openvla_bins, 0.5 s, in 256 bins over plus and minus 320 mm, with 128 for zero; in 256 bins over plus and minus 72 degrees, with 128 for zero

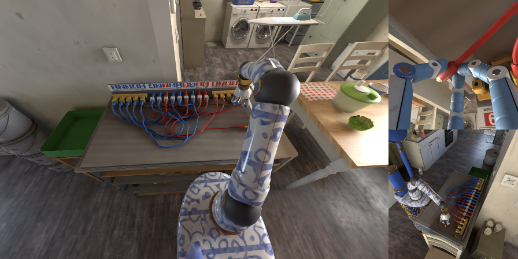R 288 -159 810, 18 45 87, -49 -73 48, 11, tips 0 -17 144, 8 10 142, -2 10 141. Base. Head -4 53. Camera 651, 0 -60 -80

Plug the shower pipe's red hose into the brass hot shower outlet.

130 129 124 124 92 74 73 128 129 127 128 128 127 129 128 127 128 128 128 128 128
